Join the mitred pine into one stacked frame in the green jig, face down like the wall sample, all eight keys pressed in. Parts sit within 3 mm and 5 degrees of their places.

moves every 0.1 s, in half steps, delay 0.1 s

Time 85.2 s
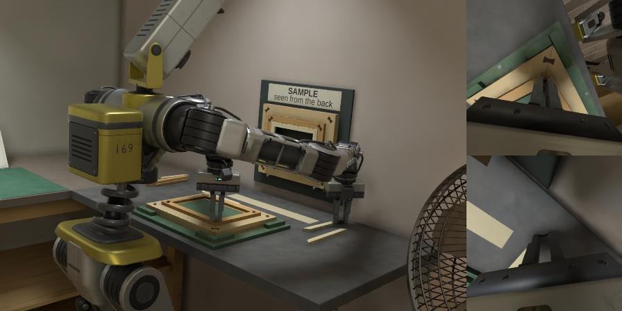C511 R587618635503599511599496510019e555561565 L495609590500600500400500499007e473544658

L500488500
L501476510500498500530
L501476531500492500500
R500488500 L498486561500486500500
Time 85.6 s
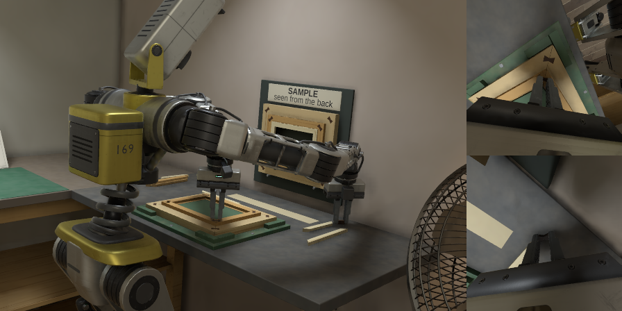C511 R588619635502599511599497510019e555561564 L495607591500600500400500499022e473543659

R500466500 L497488591500478500500
R489448499500496500500 L497488612500472500500
R470442497498490501500e511470482 L497490625500470500500
R442448495498482501500e512478479 L497492631500470500500
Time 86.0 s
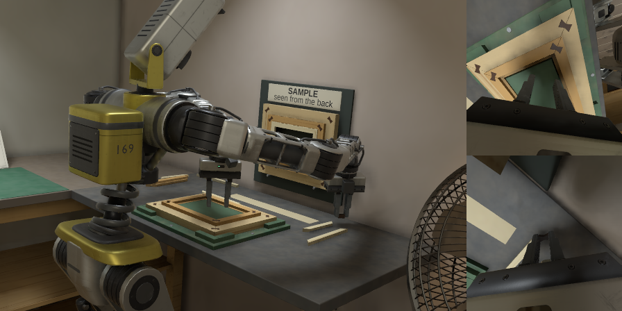C511 R587612635502599511599496511019e556558563 L495604609500600500401500483037e462541673

R413458492496472501500e510488472 L498494633500470500500
R392472490496464501500 L497496631500468500500
R381484489496460501500 L497498631500468500500
R375492489496460501500 L497502631502468499500e429496527
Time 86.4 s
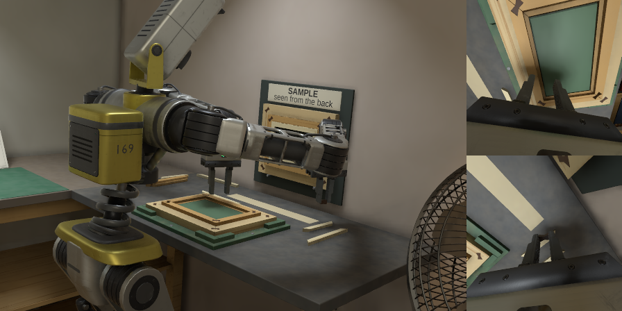C511 R569603634501600509595497530019e558555558 L495602638500600499408500461037e442540687

R371496488496458501500 L497506631503470501500e439494519
R371496488496458501500 L498508626503470501500
R371498490497458503500 L496508614500472500500
R371500490499458503500 L497508589500478500500
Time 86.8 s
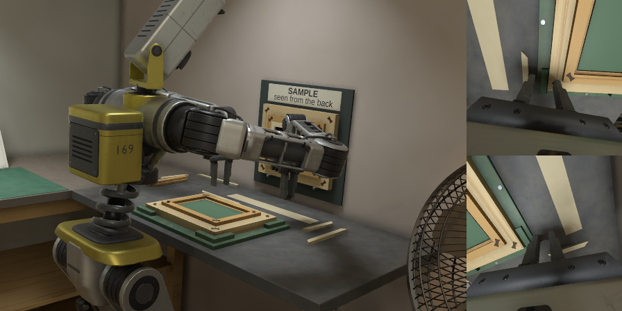C511 R542601632498600507582497558019e558556558 L495603666500600500420500440037e428540692

R371502488499458503500 L498506561502486499500
R372500488499458503500 L501504535502492499500
R373502490499458503500e474504556 L500504515
R373502490499460503500 L501504502
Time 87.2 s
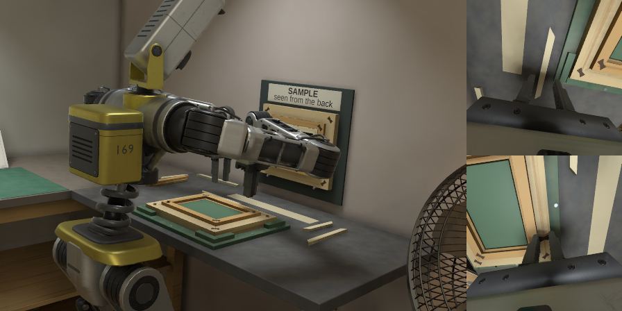C511 R514601630495600505559499580019e554559567 L495605681500600500428500431037e424541693

R373500490499460503500
R373498490499458504500
R372496488499458504500
R379496490501462504500
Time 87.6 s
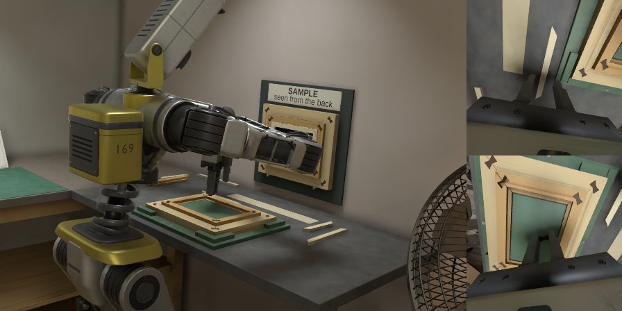C511 R486601629493600502531500595019e545560583 L495605681500600500428500431037e424541693

R392498490501466504500
R414498493501472504500
R440498496501480502500
R467500496501488502500
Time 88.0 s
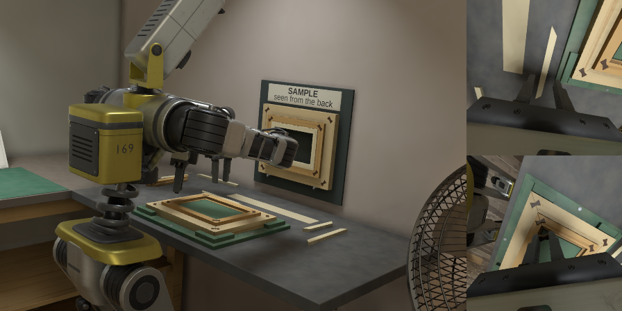C511 R463601627490600500506500600019e532560597 L495605681500600500428500431037e424541693

R487504498
R498504501
hold
hold
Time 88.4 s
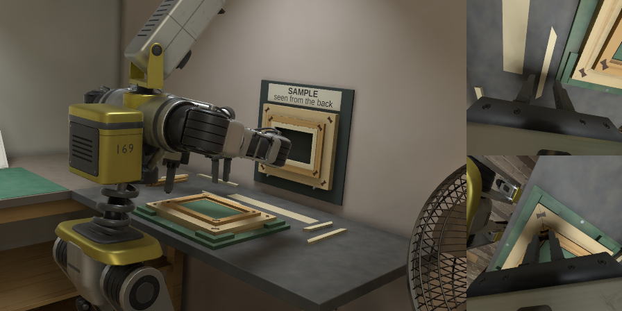C511 R458601627489599500500500600019e529561599 L495605681500600500428500431037e424541693

R500502500
hold
hold
hold
R502516499500498500500 L501532497
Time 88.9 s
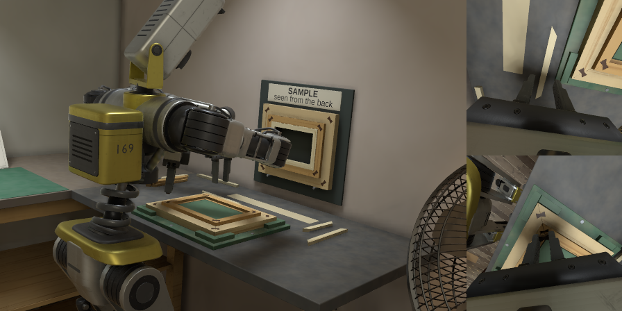C511 R458601627489599500501500600019e529561599 L495605681500600500428500431037e424541693

R501532497 L503560495
R502532499502498499500 L501558496
R500522500 L502540499
R499516498 L500526500
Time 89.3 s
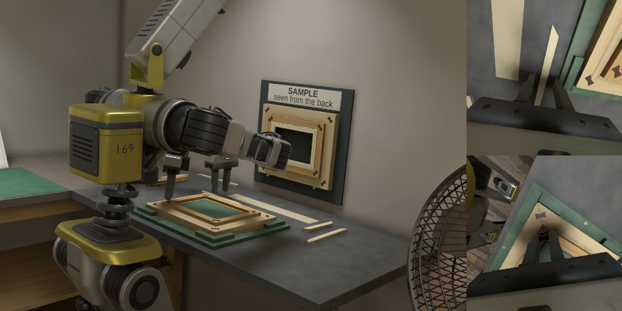C511 R459606627490599500499499600019e529563598 L495614680500600500428500431037e425545693

R500512500 L500516500
L500506500
hold
L500500500500500500463
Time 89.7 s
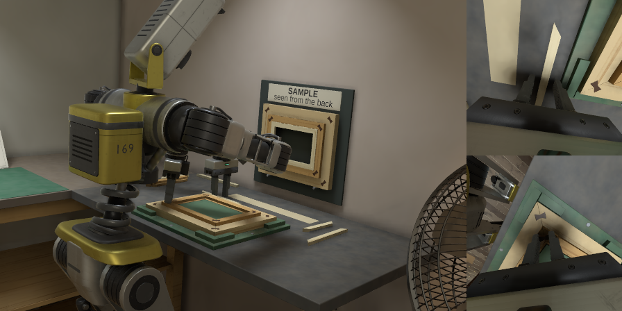C511 R458609626490599501499499600019e529564597 L495618680500600500428500431037e426547693

hold
hold
hold
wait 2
R500500500500500500510
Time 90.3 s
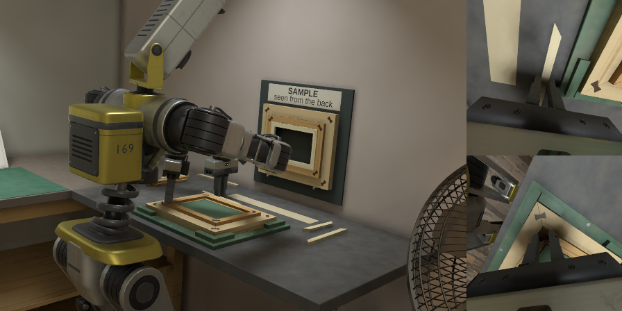C511 R458609626490599501499499600019e529564597 L495618681500600500428500431013e426547693

R500500500500500500507
hold
hold
R500496500498500494500
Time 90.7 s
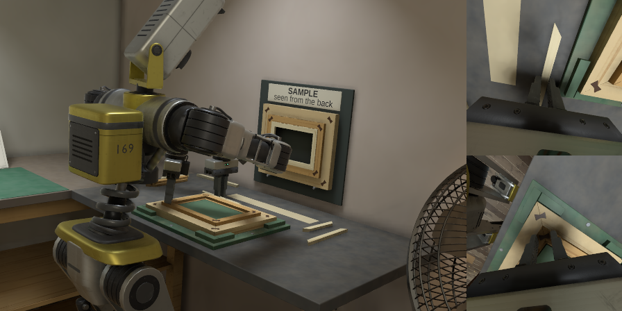C511 R458609626490599501499499600026e529564597 L495618680500600500428500431013e426547693

R500490500498500482500
R500488500500500481483
R500494500501500489500
hold
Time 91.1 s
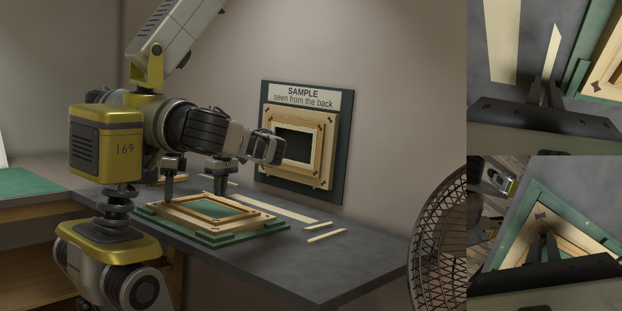C511 R458607626499600500499500600007e526561601 L495618681500600500428500431013e426547693

R500500500
R500504500
R500514500
R500522500
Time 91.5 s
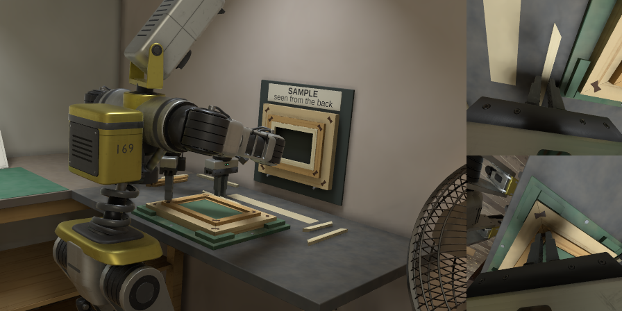C511 R459607626501600500499500600007e525561601 L495618681500600500428500431013e426547693

R500522500
R500520500
R500522500
R500510500
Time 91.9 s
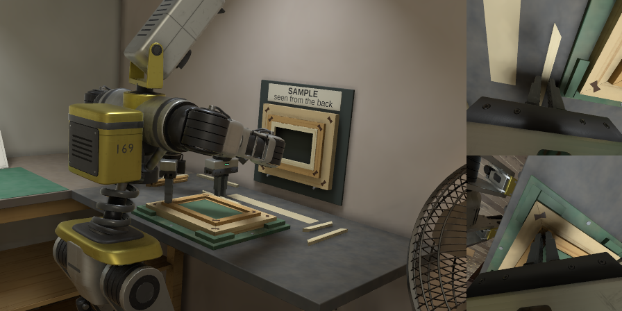C511 R459609626500600500499500600008e525562601 L495618680500600500428500431013e426547693

R500490500
R512476498500498500529
R530476495500494500500
R557484488500488500500
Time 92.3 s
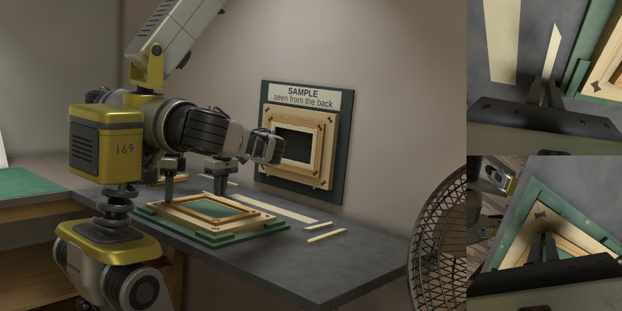C511 R459607626500600500499500600009e526561601 L495618681500600500428500431013e426547693

R585490484500482500500
R607492479500478500500
R618492475500476500500
R624492476500476500500 L500488500
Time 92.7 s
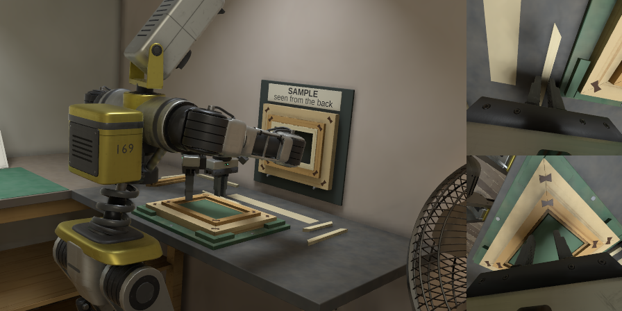C511 R477604623500600500486500599037e540558590 L495618681500600500428500431013e426547693

R624494476500476500500 L500468500
R624494476499474498500 L501450489
R624496476499474498500 L504442467
R624498476499474498500 L507446437
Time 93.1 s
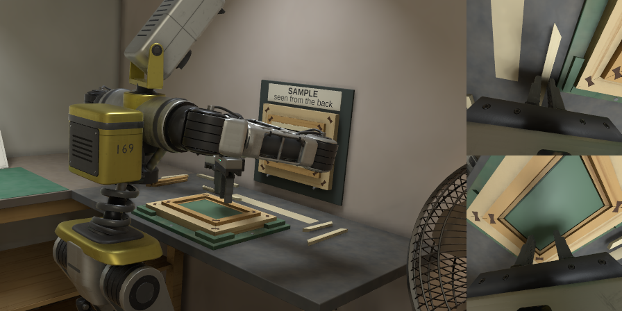C511 R504603616500600500468500595037e555555567 L495612680500600500428500431013e425545693

R626500473499474498500 L510456407
R626500473500474500500 L514472384500498500500
R624502476500474500500 L516490371e567490479
R624504476499474498500 L517500373e575494472
